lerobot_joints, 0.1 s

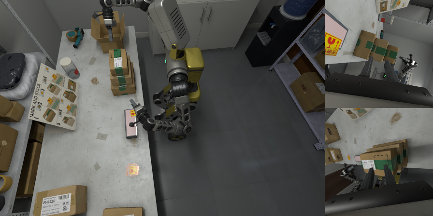R joints 126 50 -103 85 135 -87 32, 461 -189 371, 4 50 -86, 12 -86 -50, 28. L joints -15 24 30 132 100 -77 42, 343 207 190, 48 -85 -20, 12 -16 98, 33. Torso joints 340. Base. Camera 222 758 1138, -7 -47 -88, -100 8 3
{"right_j1.pos": 125.8, "right_j2.pos": 50.0, "right_j3.pos": -102.8, "right_j4.pos": 84.8, "right_j5.pos": 134.5, "right_j6.pos": -86.7, "right_j7.pos": 32.0, "right_grip.pos": 25, "left_j1.pos": -14.5, "left_j2.pos": 23.8, "left_j3.pos": 30.2, "left_j4.pos": 132.2, "left_j5.pos": 100.4, "left_j6.pos": -77.5, "left_j7.pos": 42.2, "left_grip.pos": 30, "t1.pos": 339.8, "forward.pos": 0.0, "left.pos": 0.0, "turn_left.pos": 0.0}

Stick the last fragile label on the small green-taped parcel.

{"right_j1.pos": 125.8, "right_j2.pos": 50.0, "right_j3.pos": -102.8, "right_j4.pos": 84.8, "right_j5.pos": 134.5, "right_j6.pos": -86.7, "right_j7.pos": 32.0, "right_grip.pos": 25, "left_j1.pos": -23.9, "left_j2.pos": 19.4, "left_j3.pos": 36.7, "left_j4.pos": 130.9, "left_j5.pos": 102.9, "left_j6.pos": -79.2, "left_j7.pos": 35.7, "left_grip.pos": 30, "t1.pos": 339.8, "forward.pos": 0.0, "left.pos": 0.0, "turn_left.pos": 0.0}
